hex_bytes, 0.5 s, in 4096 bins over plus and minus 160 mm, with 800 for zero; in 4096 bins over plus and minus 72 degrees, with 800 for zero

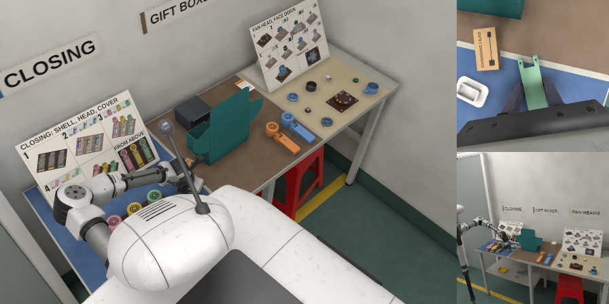R -118 1268 895, 14 94 32, 92 0 -39, 41. Base. Camera 1283, 1 76 65, 100 -1 0

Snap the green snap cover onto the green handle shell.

7F780174D800800800FFF800800800
